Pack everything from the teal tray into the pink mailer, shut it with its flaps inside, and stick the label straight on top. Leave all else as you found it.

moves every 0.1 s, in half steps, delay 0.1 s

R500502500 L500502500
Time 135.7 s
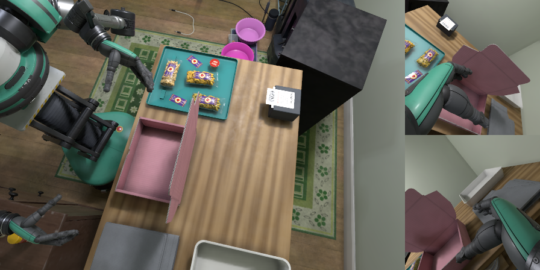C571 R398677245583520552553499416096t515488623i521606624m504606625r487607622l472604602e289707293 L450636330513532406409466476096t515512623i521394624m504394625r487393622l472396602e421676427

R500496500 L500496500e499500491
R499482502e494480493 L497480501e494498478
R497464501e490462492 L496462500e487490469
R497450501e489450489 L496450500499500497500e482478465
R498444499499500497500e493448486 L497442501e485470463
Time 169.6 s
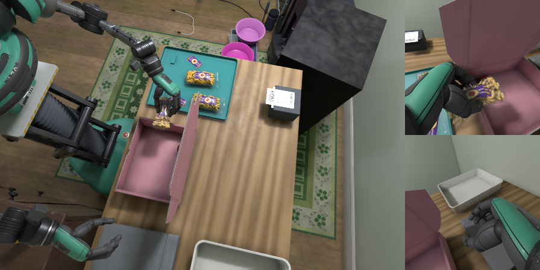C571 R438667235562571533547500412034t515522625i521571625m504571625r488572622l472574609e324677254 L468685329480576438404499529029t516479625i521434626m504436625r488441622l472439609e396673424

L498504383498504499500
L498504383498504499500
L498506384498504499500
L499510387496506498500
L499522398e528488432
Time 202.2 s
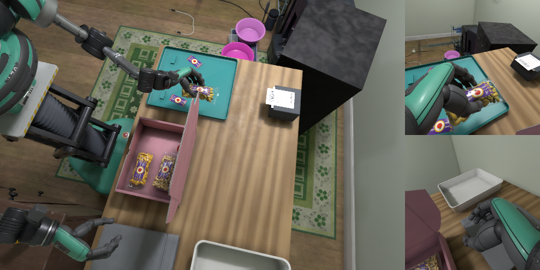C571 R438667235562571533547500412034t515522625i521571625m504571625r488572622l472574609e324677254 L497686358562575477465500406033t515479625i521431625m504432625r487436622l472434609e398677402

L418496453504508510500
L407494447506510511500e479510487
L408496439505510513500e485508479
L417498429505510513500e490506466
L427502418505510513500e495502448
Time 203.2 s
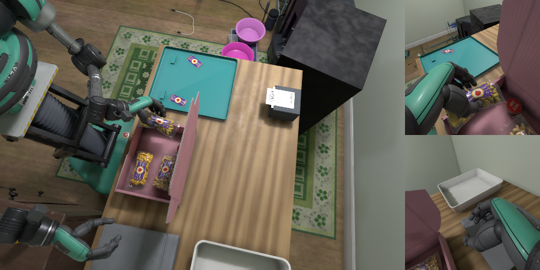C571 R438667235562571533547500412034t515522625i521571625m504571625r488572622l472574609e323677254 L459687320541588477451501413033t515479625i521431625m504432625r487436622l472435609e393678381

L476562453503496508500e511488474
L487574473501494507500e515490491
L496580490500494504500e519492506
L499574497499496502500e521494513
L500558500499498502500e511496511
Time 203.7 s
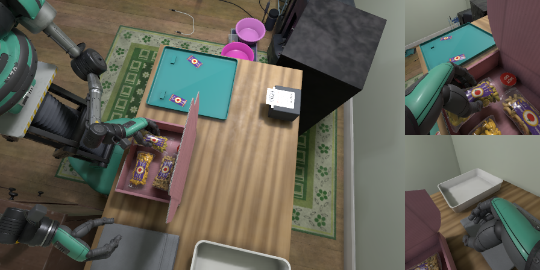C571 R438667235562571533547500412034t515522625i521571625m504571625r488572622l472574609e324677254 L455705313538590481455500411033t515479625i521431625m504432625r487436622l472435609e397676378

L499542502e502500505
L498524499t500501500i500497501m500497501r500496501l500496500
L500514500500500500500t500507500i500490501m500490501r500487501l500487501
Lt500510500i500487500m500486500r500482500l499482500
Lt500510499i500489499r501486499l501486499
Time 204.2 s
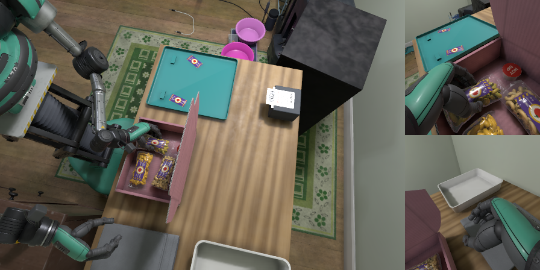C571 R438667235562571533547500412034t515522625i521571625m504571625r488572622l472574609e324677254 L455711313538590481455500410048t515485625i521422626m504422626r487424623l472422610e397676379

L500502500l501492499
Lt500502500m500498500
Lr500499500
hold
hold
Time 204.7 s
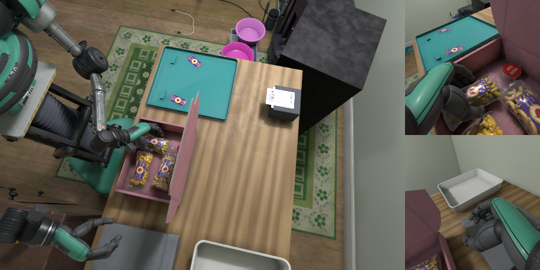C571 R438667235562571533547500412034t515522625i521571625m504571625r488572622l472574609e324677254 L455711313538591481455500410059t515490624i521416625m504417625r488416622l472414609e397676379

Li500501500
hold
hold
hold
hold
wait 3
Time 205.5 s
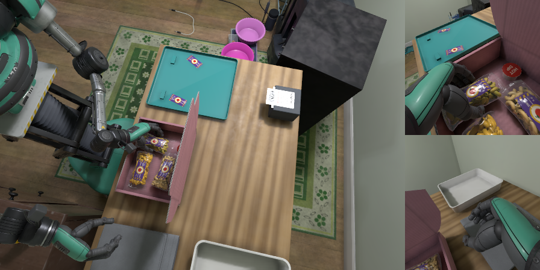C571 R438667235562571533547500412034t515522625i521571625m504571625r488572622l472574609e324677254 L455711313538591481455500410058t515490624i521417625m504417625r488416622l472414609e397676379

hold
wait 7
Le525488508
Le550474516
Le562462519
L499504502e559458513
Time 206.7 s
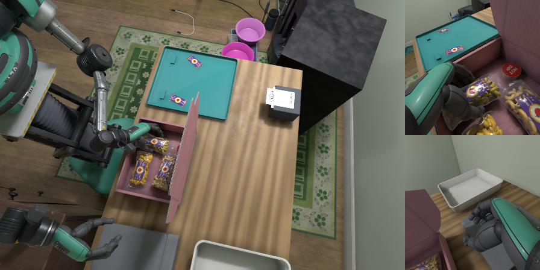C571 R438667235562571533547500412034t515522625i521571625m504571625r488572622l472574609e324677254 L455710313539590481455500410058t515490624i521417625m504417625r488416622l472414609e405672381

L499504502e556456510
L499502502e549460507
L499494502e530472506
L497484503e516486504
L494470500e524476505
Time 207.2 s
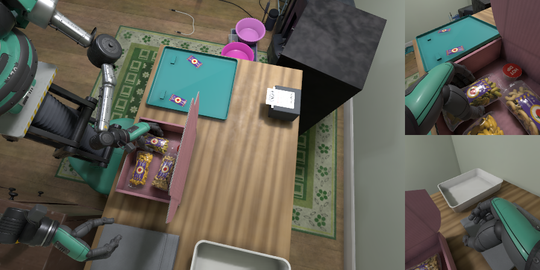C571 R438667235562571533547500412034t515522625i521571625m504571625r488572622l472574609e324677254 L454708313538590481455500410058t515490624i521417625m504417625r488416622l472414609e414664383

L492460503e559432505
L497442503e575398501
L502434505e568390498
L506434502501500503500e548406494
L506442500e533426494
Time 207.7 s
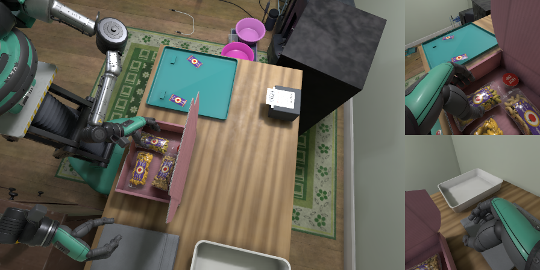C571 R438667235562571533547500412034t515522625i521571625m504571625r488572622l472574609e324677254 L454693314539590481455500411058t515490624i521417625m504417625r488416622l472414609e428643383

L505458498e519448495
L503474497e511468494
L503488497
hold
hold
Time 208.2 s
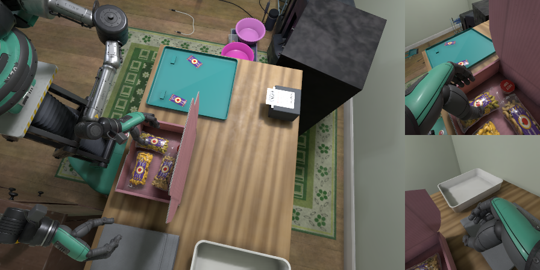C571 R438667235562571533547500412034t515522625i521571625m504571625r488572622l472574609e324677254 L455688313538590481455500411058t515490624i521417625m504417625r488416622l472414609e431636382

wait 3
Li500499500
Lt500503500i499495501m500507498r500503499
Lt500511501i497487501m501526485r500521493l501511500
Lt500518499i495482499m501535467r501537475l505535491
Lt500518498i495484497m502527459r502536457l506544470
Li498491498m501513467r502521458l504532454
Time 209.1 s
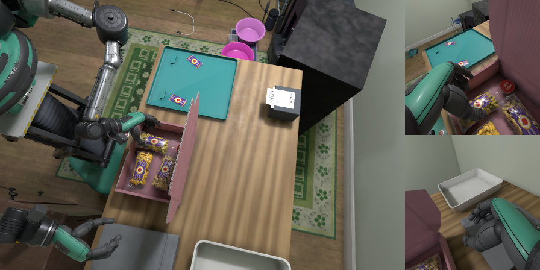C571 R438667235562571533547500412034t515522625i521571625m504571625r488572622l472574609e324677254 L455688313538590481455500411067t515507624i516398625m505452593r489454595l477450598e431636382

Li499496499r501506475l501511462
Lm500502493r501501492l500500482
Lr500500494l501500495
L501500503t500491501i499504501l501500498
L502500512t500486502i499509502
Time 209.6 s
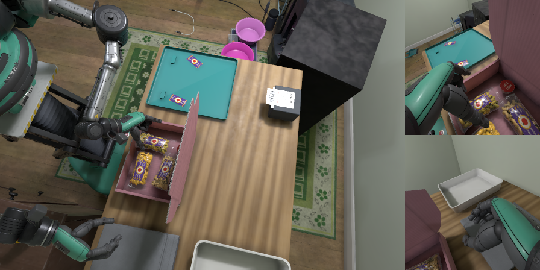C571 R438667235562571533547500412034t515522625i521571625m504571625r488572622l472574609e324677254 L455688313538590481455500411069t515510623i515395624m506457575r490460567l479462561e431636382

L506498526t500485501i500511501
L512498546t500488500i500513500
L517494563499500497500t500489500i500511500
L521492582t500494500i500512500e509482584
L524494594497498497500t500494500i500506500e504480595
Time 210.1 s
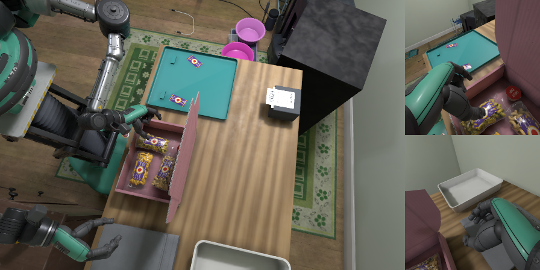C571 R438667235562571533547500412034t515522625i521571625m504571625r488572622l472574609e324677254 L458686323539590480455500411041t515491625i515413625m506457575r490460566l479461560e433635395

L524500599499498497500t500496500i500505500e497482598
L525508597499500497500i500503500e488486597
L524520594499500497500t500498500i500505500m500500499r500500499l500500499e482488592
L523534592500500496500t500501500i500501500e476496585
L523548587500500496500t500499500i500502500l500499500e472500579
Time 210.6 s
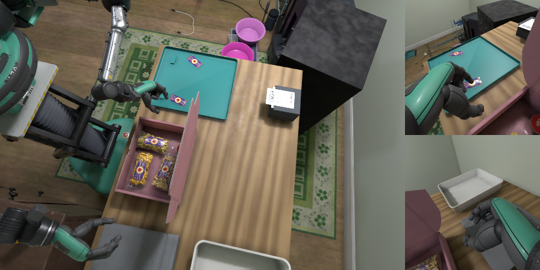C571 R438667235562571533547500412034t515522625i521571625m504571625r488572622l472574609e323677254 L465689350542588479455500411032t515486625i515421625m506457574r490460566l479461559e430632419

L521552582499500497500i500499500r500500501l500500501e469500570
L517548570497500497500t500499500e472500558
L514540555
L510532539
L507518525
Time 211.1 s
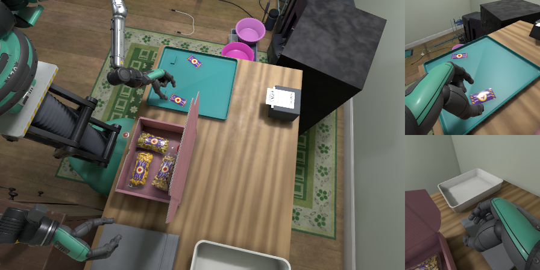C571 R438667235562571533547500412034t515522625i521571625m504571625r488572622l472574609e324677254 L469699366544587477455500411032t515486625i515421625m506457574r490460567l479461560e423632432

L502510512
hold
hold
L506510496
L513520490
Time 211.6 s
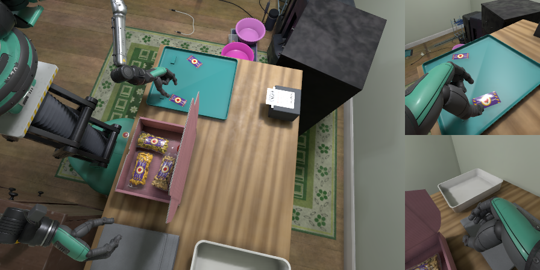C571 R438667235562571533547500412034t515522625i521571625m504571625r488572622l472574609e324677254 L471701367544587478455500411032t515486625i515421625m506457574r490460567l479461560e423633433

L519534484501498498500
L523542481e502536475
L519546484498498499500e494544478
L515544491498498499500e489542485
L508532497e490532492
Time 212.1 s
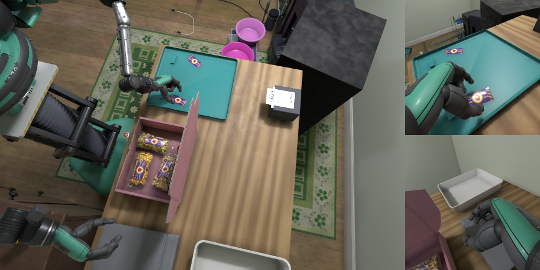C571 R438667235562571533547500412034t515522625i521571625m504571625r488572622l472574609e324677254 L475710364545587478457500410032t515486625i515421625m506457574r490460567l479461560e423641427

L501522498e493522497
L500512500e496510500
hold
hold
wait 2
L500504500
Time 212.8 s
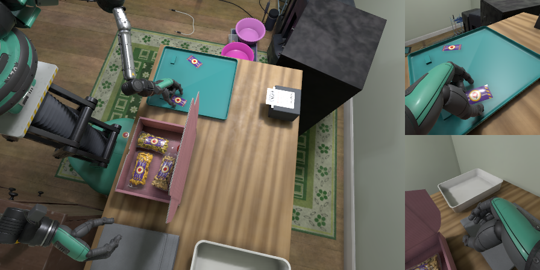C571 R438667235562571533547500412034t515522625i521571625m504571625r488572622l472574609e324677254 L475713364545586478457500410032t515486625i515421625m506457574r490460567l479461560e422644427

L500508500e496508500
L500512500e491514501
L500512500e491516501
L500502500e500498500
hold
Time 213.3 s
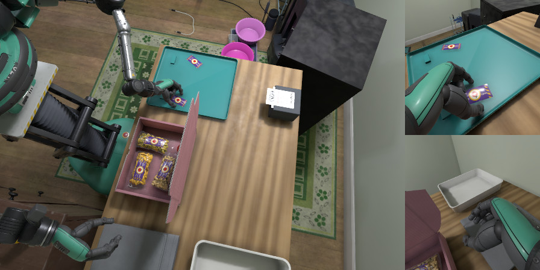C571 R438667235562571533547500412034t515522625i521571625m504571625r488572622l472574609e324677254 L475714364545586478457500410032t516485625i515421625m506457574r490460567l479461560e420646427

hold
hold
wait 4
L500504500t500497500i500503500
Lt500495500i500505500
Li500505500
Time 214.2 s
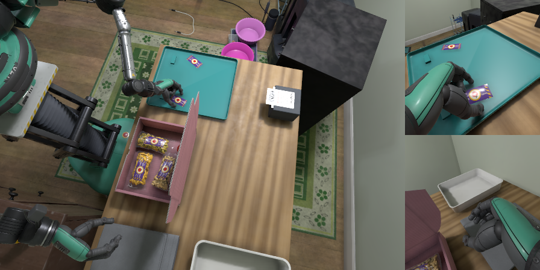C571 R438667235562571533547500412034t515522625i521571625m504571625r488572622l472574609e323677254 L476714364546586478457500410030t515485625i515422625m506457574r490460567l479461560e421645427

Lt499495500i500505500
Lt499496500i500505500
Lt499495500i500505500
Lt499495500i500505500
Lt499495500i500505500m500499501
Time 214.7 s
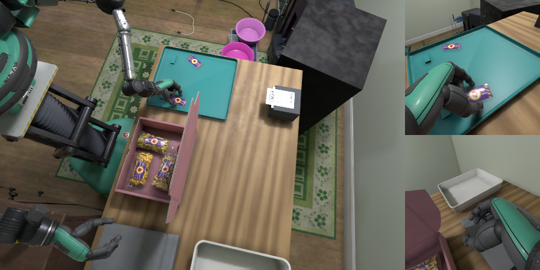C571 R438667235562571533547500412034t515522625i521571625m504571625r488572622l472574609e323677254 L475714364545586478457500410021t516479625i515429625m506457574r490460567l479461560e421645427

Lt499494500i500505500
Lt499494499i500505500
Lt499493499i500505500
Li500505500
Lt499496500i500506500
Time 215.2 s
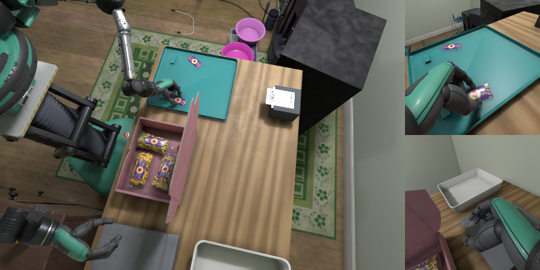C571 R438667235562571533547500412034t515522625i521571625m504571625r488572622l472574609e323677254 L476714364546586478457500410009t516471624i516437626m506456575r490460567l479461560e421645427

Lt499496500i500506500
Lt499496500i500507500
Lt499495500i501507500
Lt499495500i501508499
Lt499495500i501509498
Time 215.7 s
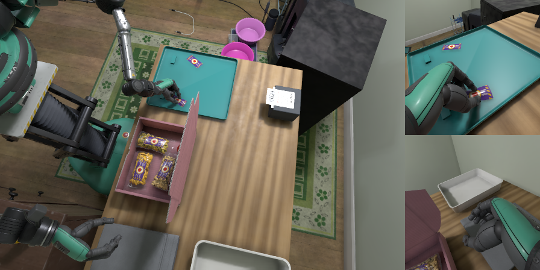C571 R438667235562571533547500412034t515522625i521571625m504571625r488572622l472574609e323677254 L475714364546586478457500410001t516466625i516444627m506456575r490460567l479461560e421645427

Lt499494500i501507498
Lt499493499
Lt500492499
Lt500490499
Lt500493498r500500499
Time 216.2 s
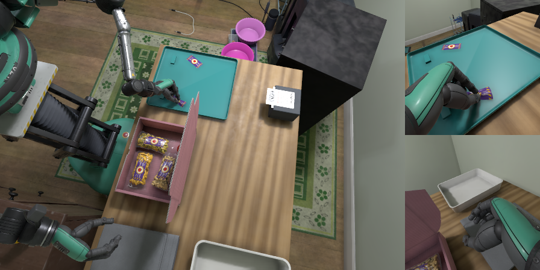C571 R438667235562571533547500412034t515522625i521571625m504571625r488572622l472574609e323677254 L475714364546586478457500410000t516463626i517449626m506456575r490460567l479461560e421645427

Lt500491497i501506498m500500497r500500497l500499498
Ll501500497
Lt499491497m500500497r500500497l501500497
Lm500500497r500500497l500500498
Lm500500497r500499498l500499498
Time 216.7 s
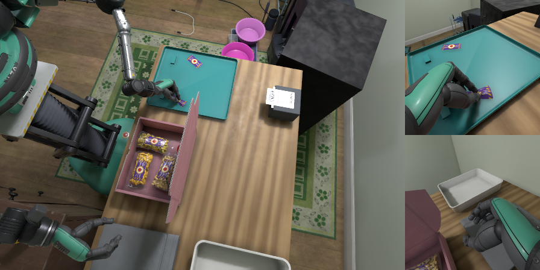C571 R438667235562571533547500412034t515522625i521571625m504571625r488572622l472574609e323677254 L475714364545586478457500410000t516462625i516447626m506456571r490460563l479461557e421645427

Lr500499498
hold
hold
hold
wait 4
L500498500
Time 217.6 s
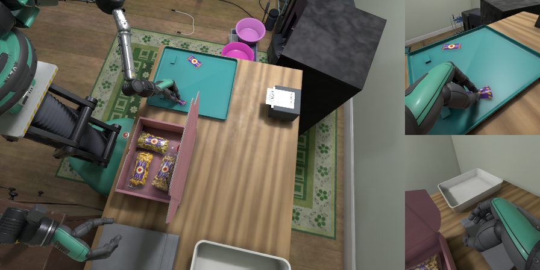C571 R438667235562571533547500412034t515522625i521571625m504571625r488572622l472574609e323677254 L475714364545586478457500410000t516462625i516448626m506456569r490459561l479460555e421645427

L500488500
L502468501
L503446499
L503418499
L501406498i501506498m500500499e508462516
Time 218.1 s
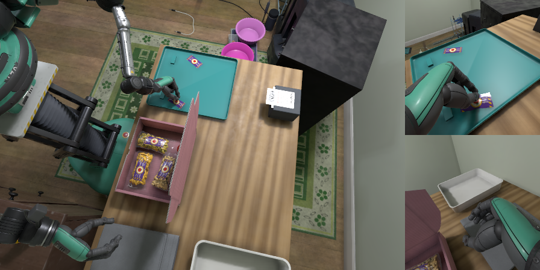C571 R438667235562571533547500412034t515522625i521571625m504571625r488572622l472574609e323677254 L475704364545586478457500410000t515460625i517449625m506456569r490459561l479460555e421642429

L500414500e509464515
L500438500e505476509
L500468500i501505498e503486503
hold
L500502500
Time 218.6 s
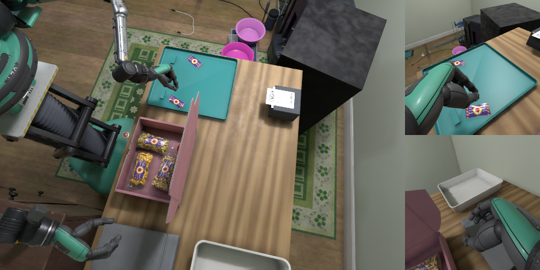C571 R438667235562571533547500412034t515522625i521571625m504571625r488572622l472574609e324677254 L475690364545586478457500410000t515460625i517449625m506456568r490459561l479460555e422636432

hold
hold
L500506500t500498499i500502500m500500501
L498510499500502500500t500510501i499489502m500500503r500500502l500500502
L496516498500504500500t500522500i499476501m500500505l500500503
L494522500500506500500t500525500i499474500m500500505r500500502
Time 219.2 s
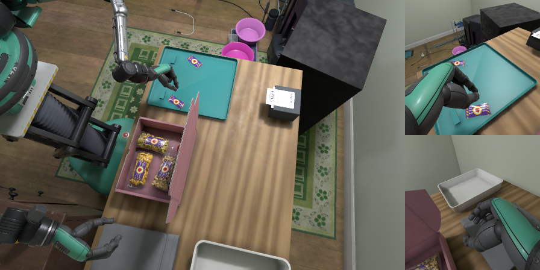C571 R438667235562571533547500412034t515522625i521571625m504571625r488572622l472574609e324677254 L475691364545586478456500410000t515464625i516443627m506456570r490459562l479460556e422637432

L493528501500508500500r500500502l500500502
L493530501500508500500i499492499r500500502
L493528501500508500500r500500502
L494528500500508500500r500500502l500501501
L494528500500508500500
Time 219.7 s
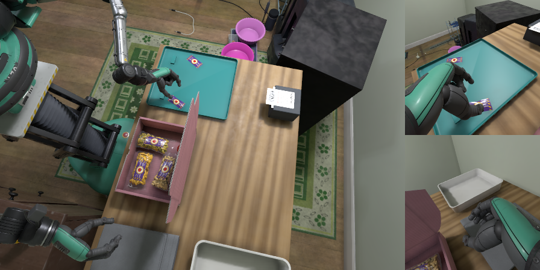C571 R438667235562571533547500412034t515522625i521571625m504571625r488572622l472574609e324677254 L474698364544586475449500414033t515486625i515420626m506456574r490459565l478460559e420639433

L494530500500508500500t500499500l501501501
L493528501500508500500
L493528501500508500500
L494530500500508500500
L494532500500506500500e500502500
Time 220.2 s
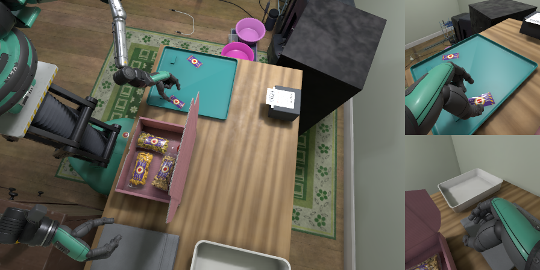C571 R438667235562571533547500412034t515522625i521571625m504571625r488572622l472574609e324677254 L472704364542586472444500417033t515486625i515420626m506456574r490459566l479461560e418641435

L496536498500506500500
L498538499
L498534499
L497526501
hold
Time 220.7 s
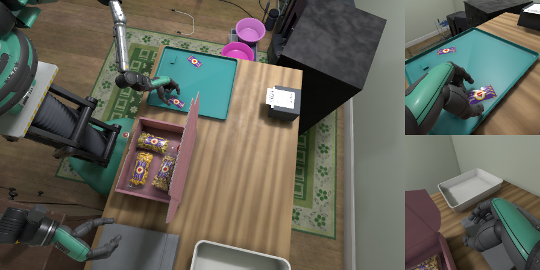C571 R438667235562571533547500412034t515522625i521571625m504571625r488572622l472574609e324677254 L471712363541586471441500419032t515485625i515420626m506456574r490459566l479461560e418643433

hold
hold
L502502501
hold
L500504500
L500508500
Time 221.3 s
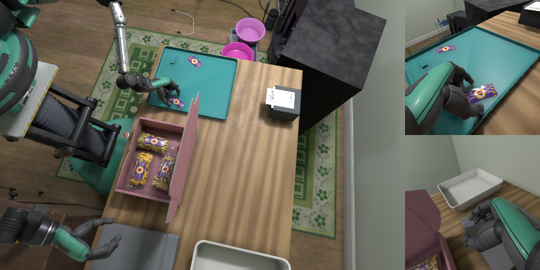C571 R438667235562571533547500412034t515522625i521571625m504571625r488572622l472574609e324677254 L471713363541586471441500419032t515485625i515420626m506456574r490459566l479461560e418643433

L500512500
L500514500
L500514500
L500502500
Li500501500
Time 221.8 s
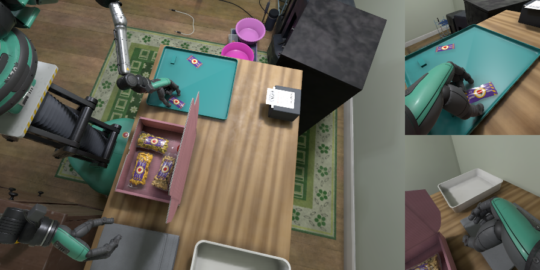C571 R438667235563571533547500412034t515522625i521571625m504571625r488572622l472574609e324677254 L471714363541586470441500419032t515485624i515420626m506456574r490459566l479461560e418644433

hold
hold
hold
hold
hold
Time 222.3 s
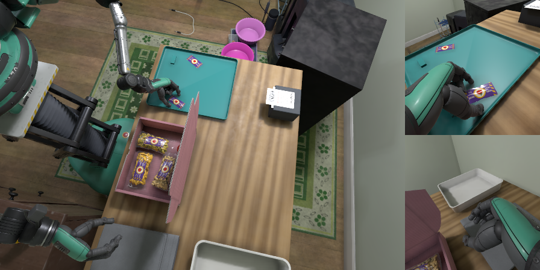C571 R438667235562571533547500412034t515522625i521571625m504571625r488572622l472574609e324677254 L471714363541586471442500419032t515485624i515421626m506456574r490459566l479461560e418644433

L500504500t500498500i500503500
Lt500495500i500505500
Li500506500
Lt500495500i500507500
Lt500496500i500507500
Lt500496500i500507500
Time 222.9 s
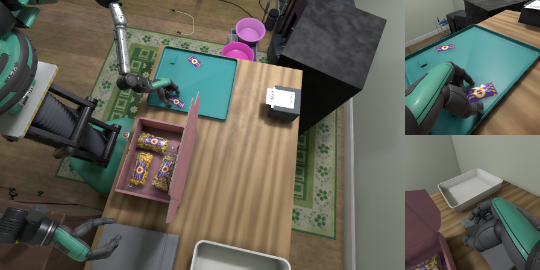C571 R438667235562571533547500412034t515522625i521571625m504571625r488572622l472574609e324677254 L471714363541586471442500419023t516480625i515429626m506456574r490459566l479461560e418644433

Lt499495500i500507500
Lt499495500i500508500
Lt499495499i500508499
Lt499494499i500508499
Li501507500
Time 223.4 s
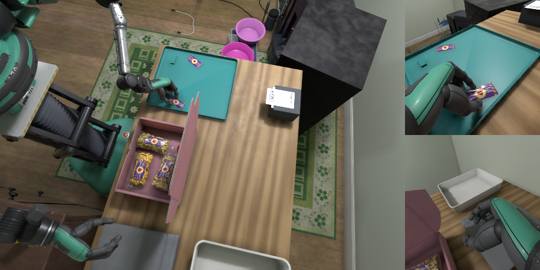C571 R438667235562571533547500412034t515522625i521571625m504571625r488572622l472574609e324677254 L471714363541586471442500419011t516474624i515440626m506456574r490459566l479461560e418644433

Li501505500
Lt500497501i501506500
Lt500497500i501507499
Lt500495500i501506499
Lt500494500i501506499
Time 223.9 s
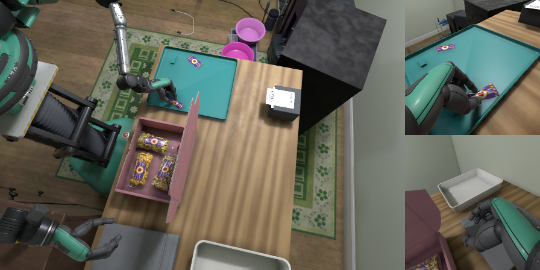C571 R438667235562571533547500412034t515522625i521571625m504571625r488572622l472574609e324677254 L471714363541586471442500419002t516469624i517448626m506456574r490459566l479461560e418644433

L500504500t499495500i500504499
Lt499494500i500504499
Lt499493499
Lt499493499
hold
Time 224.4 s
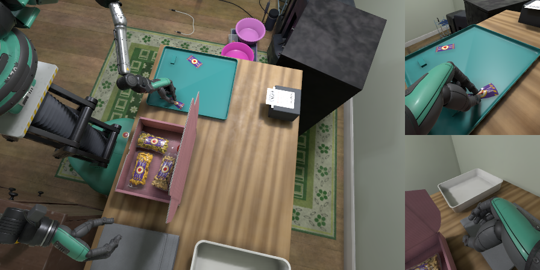C571 R438667235562571533547500412034t515522625i521571625m504571625r488572622l472574609e324677254 L471714363541586471441500419000t516466625i517449625m506456574r490459566l479461560e418644433

Lt500492498i501505499m500500499r500500499l500500499
Lt500491497i501507497m500500497r500500497l500500497
hold
Lt500489497i501508497m500500497r500500497l501500497
Lm500500497r500500497l501500497
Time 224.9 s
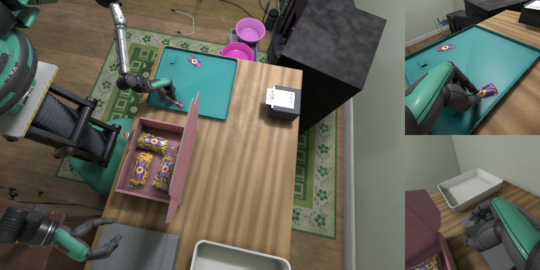C571 R438667235562571533547500412034t515522625i521571625m504571625r488572622l472574609e324677254 L471714363541586471442500419000t516466625i517450625m506456571r490460563l479461557e418644433

Lm500500497
Lm500500497r500499498l500499498
Lr499499498
hold
Lm500500499l500499499
hold
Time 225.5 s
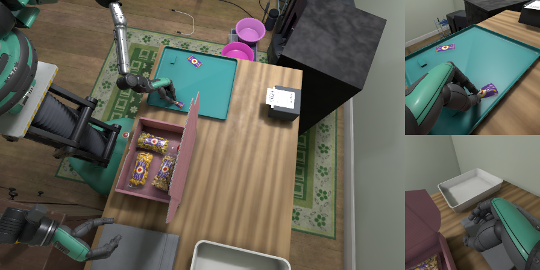C571 R438667235562571533547500412034t515522625i521571625m504571625r488572622l472574609e324677254 L471714363541586471442500419000t516466625i517450625m506456567r490459559l479460554e418644433

hold
hold
hold
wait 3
L500500500
L500496500
